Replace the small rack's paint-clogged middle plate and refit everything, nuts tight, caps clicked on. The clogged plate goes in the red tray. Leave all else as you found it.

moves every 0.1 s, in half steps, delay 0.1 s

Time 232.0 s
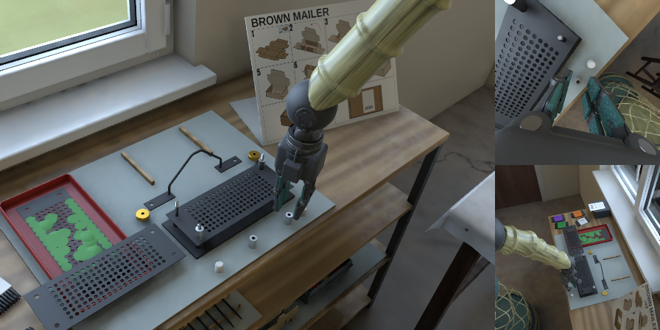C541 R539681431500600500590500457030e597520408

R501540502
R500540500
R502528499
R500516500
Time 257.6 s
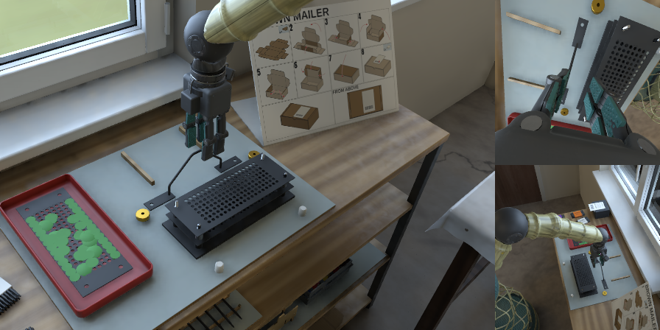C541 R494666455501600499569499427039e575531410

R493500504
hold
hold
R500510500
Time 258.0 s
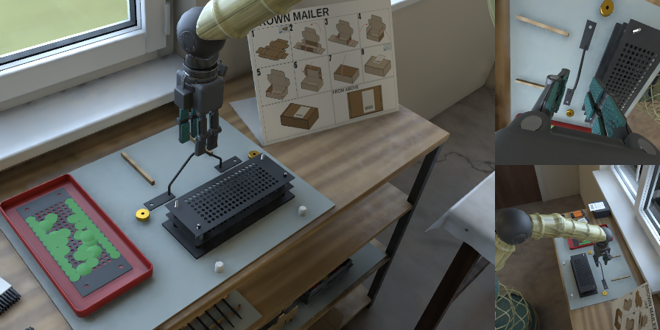C541 R491667457501600500569499427039e574532412

R498524501
R498534501
R498536501
R499530498
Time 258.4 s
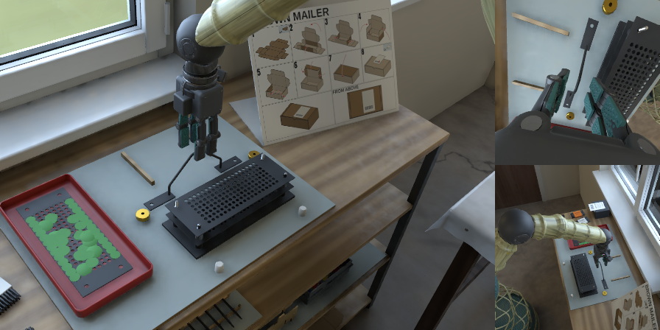C541 R491671457500600500569500427039e571534413

R499520498
R500514500
R500510500
hold
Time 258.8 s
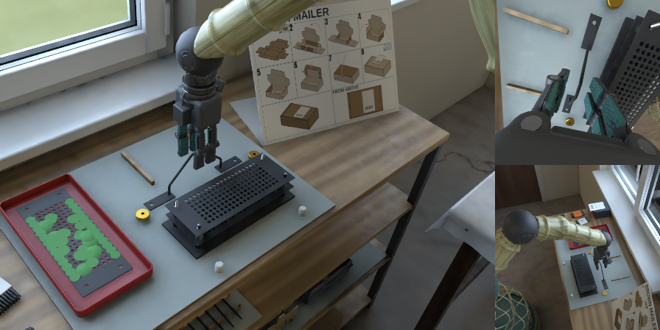C541 R491676457500600500569500427039e569537414

hold
hold
hold
R500500500500500500461
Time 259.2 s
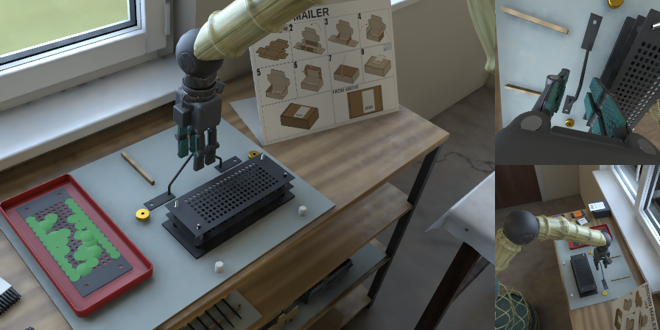C541 R491677457500600500569500427039e569537414

hold
hold
hold
hold
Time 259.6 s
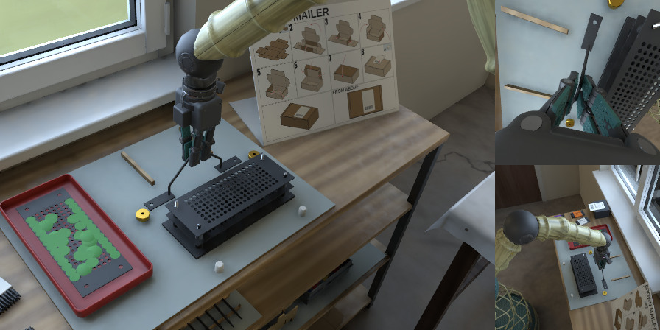C541 R491677457500600500569500427004e569537414

hold
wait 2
R501488497
R501474497e514488497
R503460496e521482493
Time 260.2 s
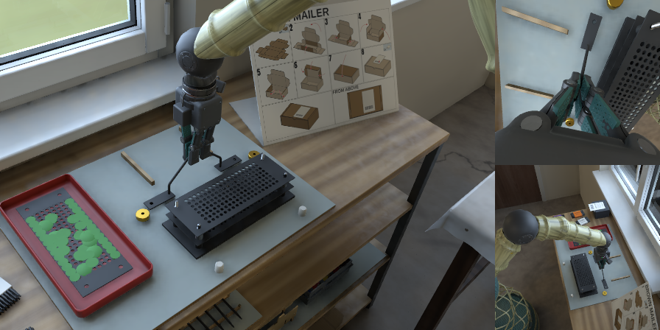C541 R491675457500600500569500427004e569537414

R506450494e525476487
R517438482e537462475
R534430466e550450466
R548440454e553448460
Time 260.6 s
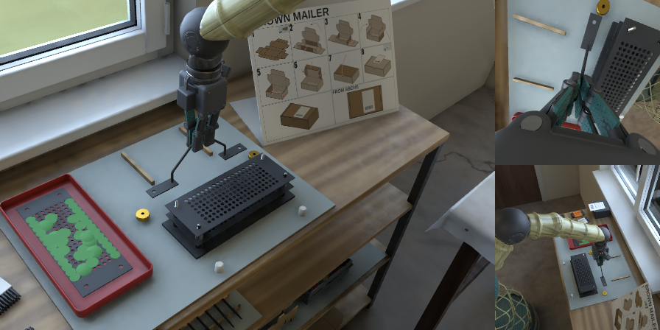C541 R494664454500600500569500427004e575531410

R552460449500500500500e550454462
R542486456e535470472
R530502468
R516506482
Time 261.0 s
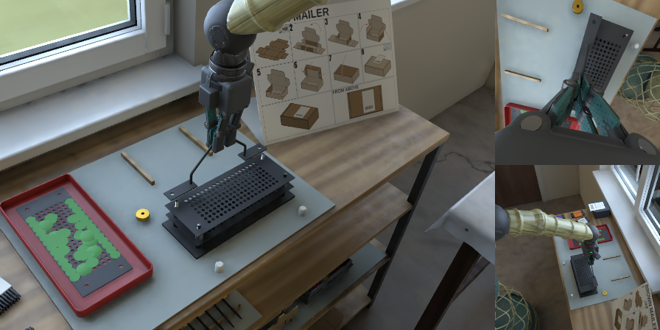C541 R504657444500600500569501427004e585521402

hold
R500498500
hold
hold
R501502502
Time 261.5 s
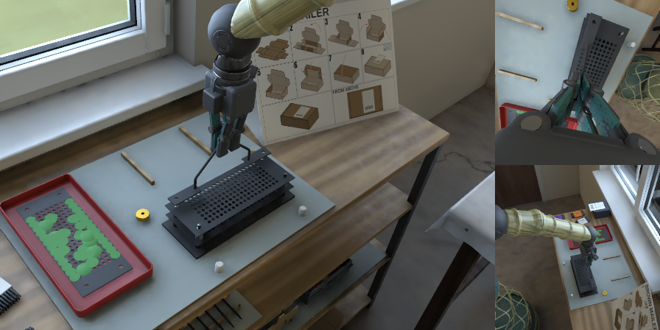C541 R505657443500600500569500427004e586520401

R501506502
R501510502
R502510499
R502508499
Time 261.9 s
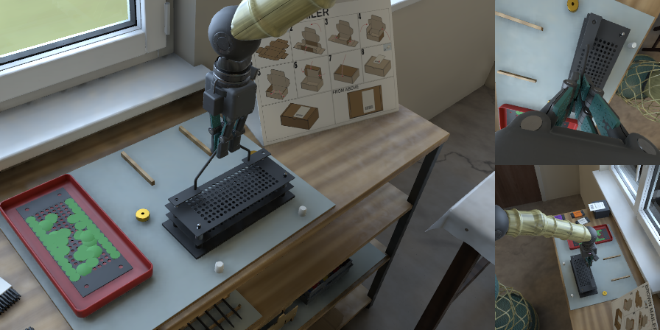C541 R505659444500600500569500427004e586521402

R500508500
R500508500
R499508498
R499508498
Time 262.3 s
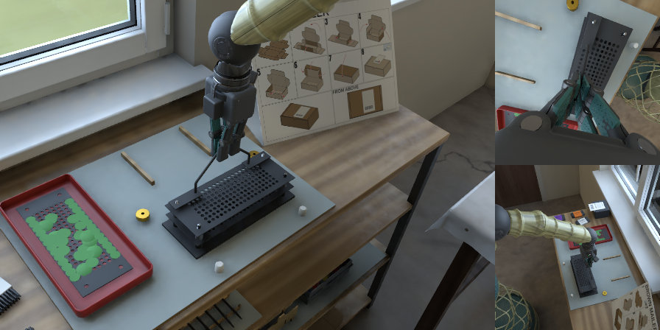C541 R505661444500600500569500427004e585522402

R500508500
hold
R500498500
hold
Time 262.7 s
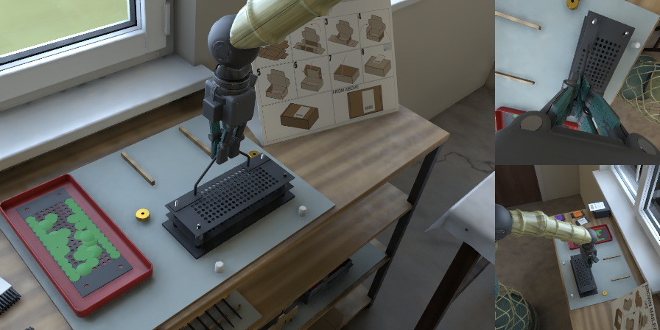C541 R505662444500600500569500427004e584522403

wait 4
R502500499
R503502501
R499502503
R496502502
R496502497
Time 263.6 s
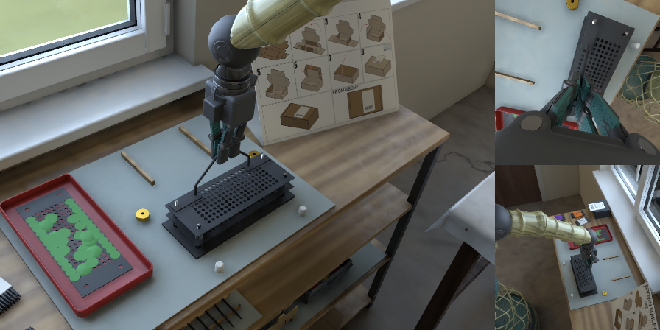C541 R505662444500600500569500427004e584522403

R499502494
R503502494
R505502497
R503502501
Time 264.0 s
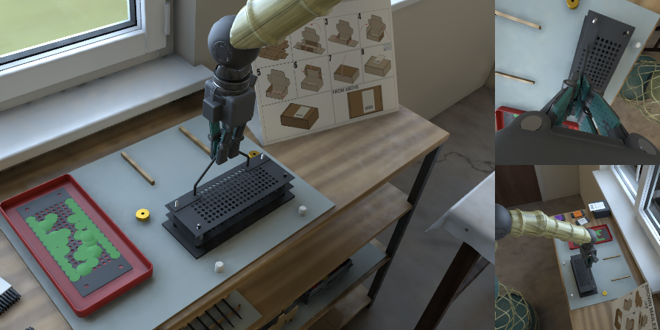C541 R505662443500600500569500427004e584522402

R502502504
R499502503
R499502498
R499502498
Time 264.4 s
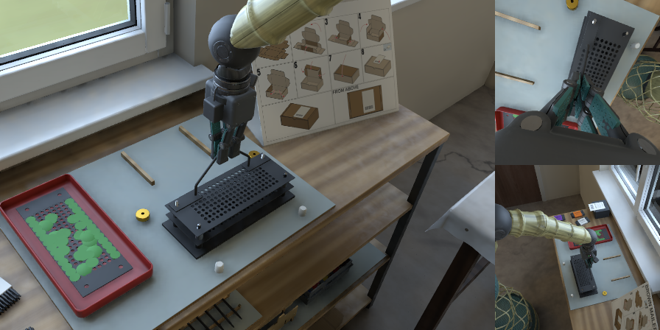C541 R505662444500600500569500427004e584522403

hold
hold
R500500500
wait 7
R500500500500500500532
hold
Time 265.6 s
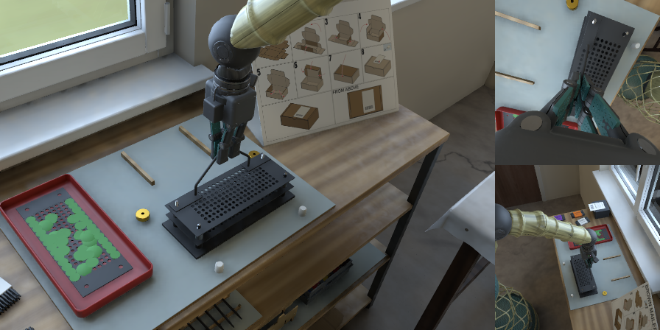C541 R505662444500600500569500427004e584522402

hold
hold
hold
hold
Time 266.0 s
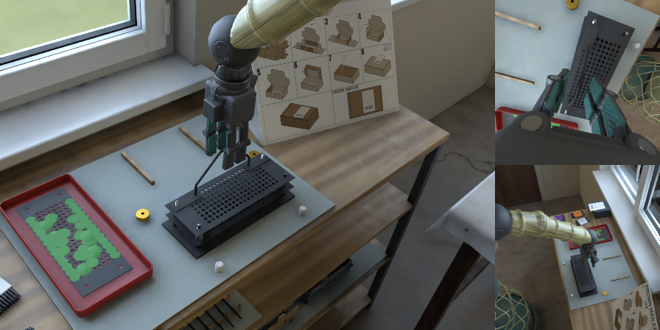C541 R505662444500600500569500427038e584522402

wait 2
R499492498500500500503
R499482498
R501470497
R501460497500496500500
R496450497500474500500
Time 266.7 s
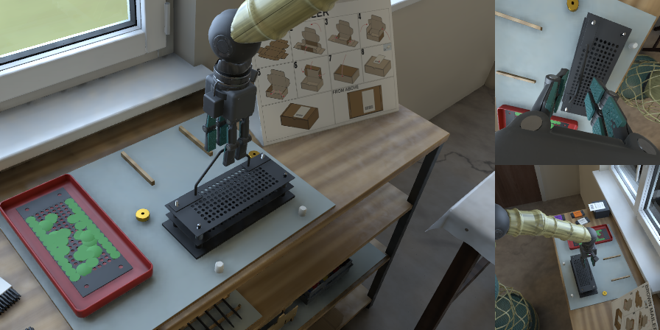C541 R505659444500600500569500427041e585521401

R488440495500448500500e547492524
R475436488500422500500e551502543
R461440483500402500500e541514555
R442454477500392500500e518528563
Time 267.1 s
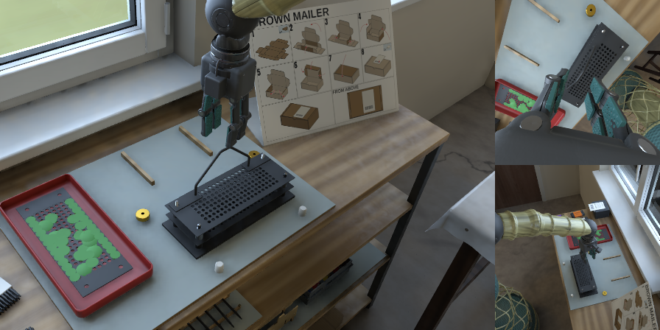C541 R503646442500600500590500457041e595519405

R429474470500390500500e494540565
R426500468500392500500e474550564
R426520469500392500500e461558562
R432540471498390501500e454564562
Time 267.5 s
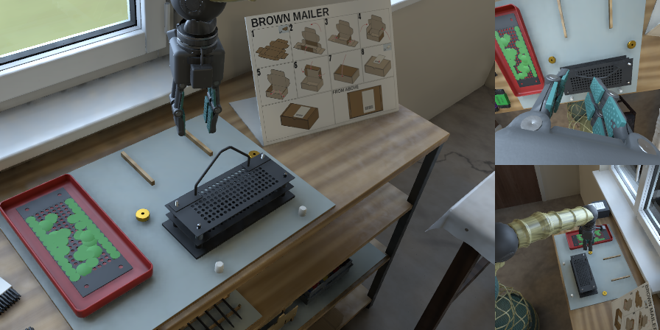C541 R488640436500600500593500537041e594527419

R440552473498390501500e454570562
R449564478498392501500e456572558
R458572482500392500500e460576556
R465576485501390502500e465576553
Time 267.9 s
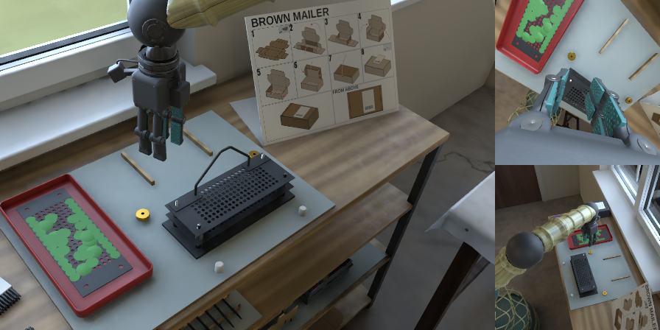C541 R475651431501600500535500594041e584542431

R473580488499390503500e470576550
R481582490498392501500e474576548
R485580494498392501500e479576545
R491572496498390501500e486572542
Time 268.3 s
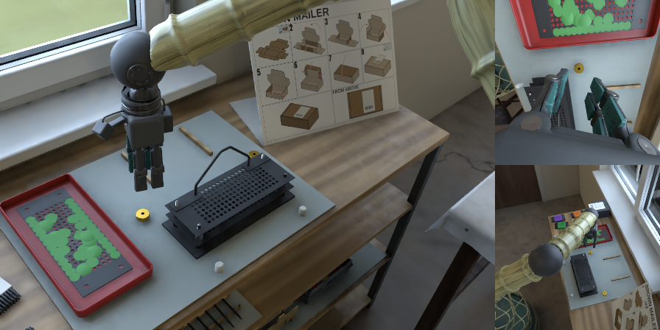C541 R469668428501600500454500589041e577559442

R496562497500394500500e491566537
R499548498501412502500e496552530
R499534498499434503500
R499516498498464501500
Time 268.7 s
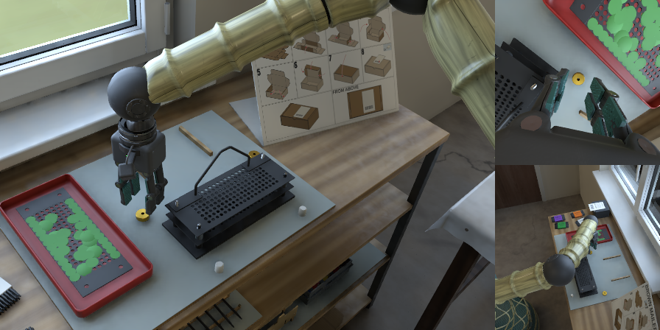C541 R467682427500600500405500533041e574573450

R500504500500488500500
hold
hold
R499506498500492500500
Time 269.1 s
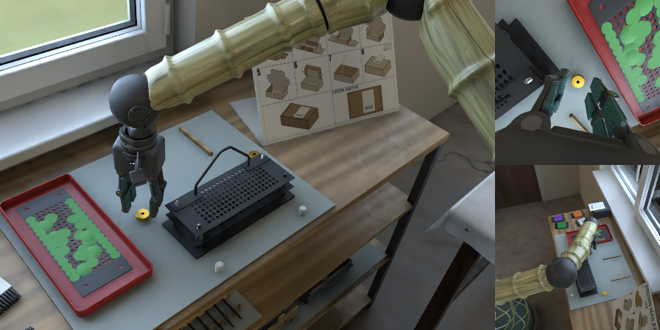C541 R467684427500600500401500516041e574575452

R498512496500482500500
R499516498500478500500
R500518500500478500500
R500524500
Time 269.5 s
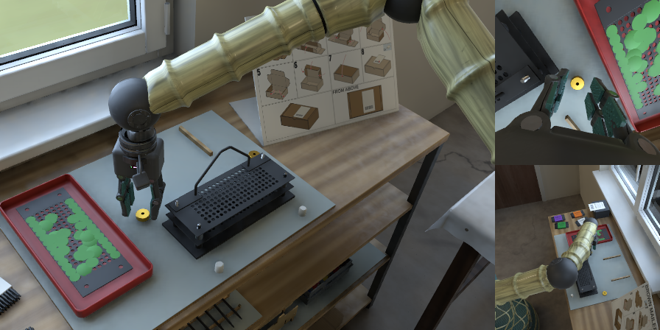C541 R467686427500600500400500505041e573577452

R499526498500496500500
R499520498e496514505
R500512500
hold
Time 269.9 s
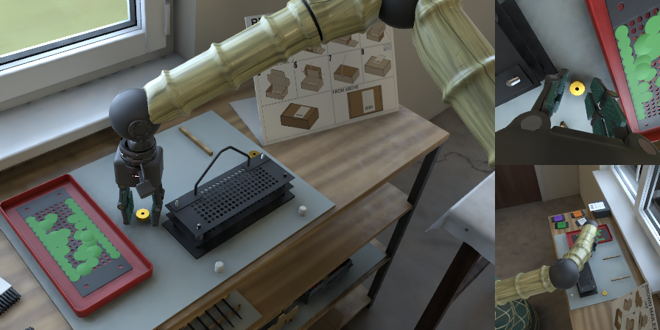C541 R467691427500600500400500499041e572580453

hold
hold
R500498500500500500460
R500500500
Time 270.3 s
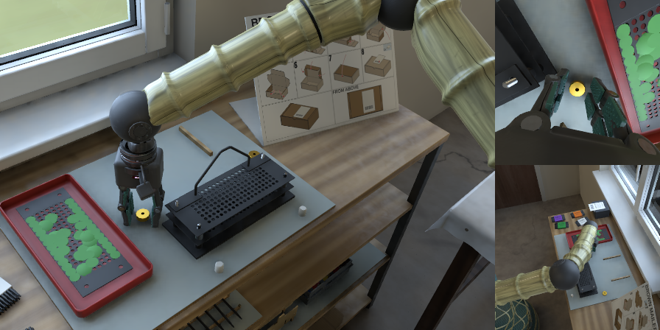C541 R467692427500600500400500499041e572580453

hold
hold
hold
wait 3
R501480497
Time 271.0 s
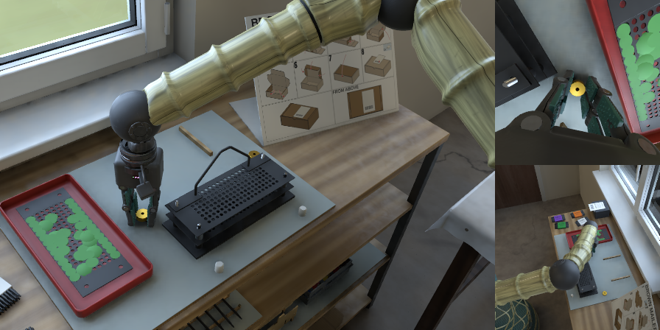C541 R467692427500600500400500499025e572580453

R501460497
R502450499
R504450498500496500500
R514442497500480500500e528482505
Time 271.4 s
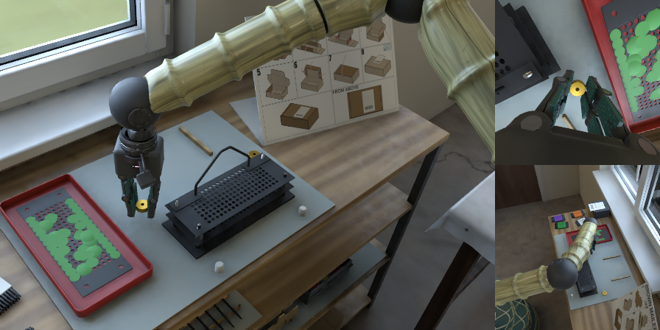C541 R467684427500600500400500499025e574577452

R525434496500458500500e542486514
R542438493500436500500e552488520
R553454489499420498500e558498528
R558478489499414498500e555510529
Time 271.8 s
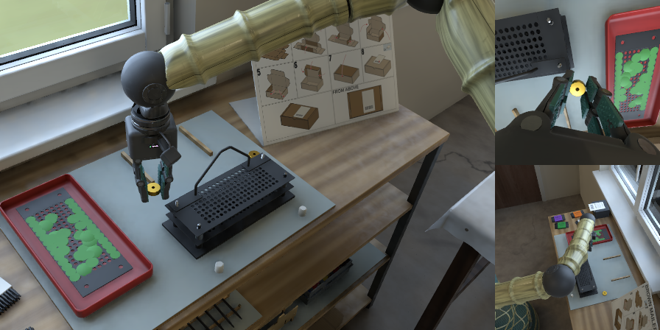C541 R474671426499600500407500462025e583573455

R553500492499414498500e545520528
R536516494499428498500e529524523
R519522497499446498500e510522515
R505514497500470500500e502514508
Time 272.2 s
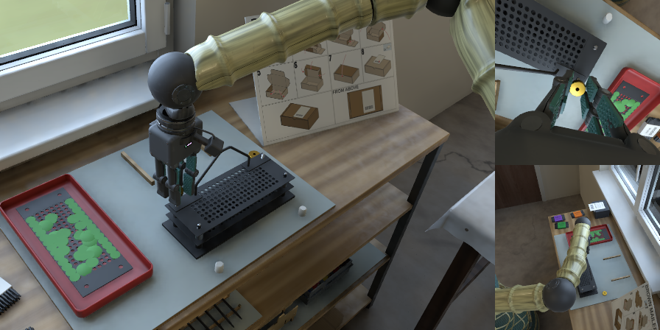C541 R484671424500600500443500418025e592576461

R502504499
hold
hold
R499500498
